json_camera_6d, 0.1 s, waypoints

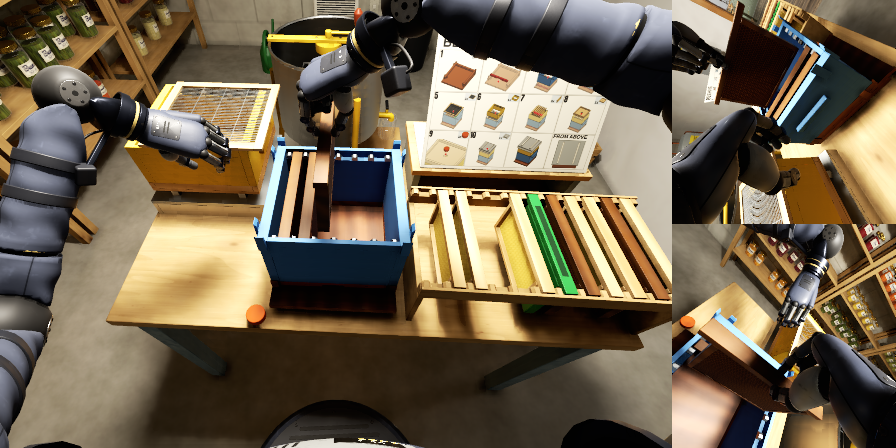R -18 -159 528, -1 43 90, -100 -4 1, 7, tips 17 31 125, 17 62 126, 7 45 62, -10 43 56, -22 42 51. L -250 -113 608, 1 20 98, -100 -3 2, 36, tips 15 -21 125, 21 -72 126, 4 -73 126, -12 -73 122, -27 -75 109. Base. Camera 701, 0 -59 -81
{"right": {"position": [-0.018, -0.159, 0.528], "rotation": [-0.044, 0.900, -0.433, -0.999, -0.042, 0.014], "gripper": 0.007, "thumb": [0.017, 0.031, 0.125], "index": [0.017, 0.062, 0.126], "middle": [0.007, 0.045, 0.062], "ring": [-0.010, 0.043, 0.056], "little": [-0.022, 0.042, 0.051]}, "left": {"position": [-0.250, -0.113, 0.608], "rotation": [-0.037, 0.979, -0.202, -0.999, -0.034, 0.019], "gripper": 0.036, "thumb": [0.015, -0.021, 0.125], "index": [0.021, -0.072, 0.126], "middle": [0.004, -0.073, 0.126], "ring": [-0.012, -0.073, 0.122], "little": [-0.027, -0.075, 0.109]}, "base": [0.000, 0.000, 0.000]}

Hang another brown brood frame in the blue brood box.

{"right": {"position": [-0.017, -0.114, 0.590], "rotation": [-0.043, 0.898, -0.439, -0.999, -0.039, 0.019], "gripper": 0.000, "thumb": [0.019, 0.053, 0.118], "index": [0.019, 0.041, 0.118], "middle": [0.007, 0.045, 0.062], "ring": [-0.010, 0.042, 0.057], "little": [-0.022, 0.042, 0.051]}, "left": {"position": [-0.250, -0.113, 0.608], "rotation": [-0.038, 0.979, -0.202, -0.999, -0.034, 0.019], "gripper": 0.037, "thumb": [0.015, -0.020, 0.125], "index": [0.021, -0.072, 0.126], "middle": [0.004, -0.073, 0.126], "ring": [-0.012, -0.073, 0.122], "little": [-0.027, -0.074, 0.109]}, "base": [0.000, 0.000, 0.000]}
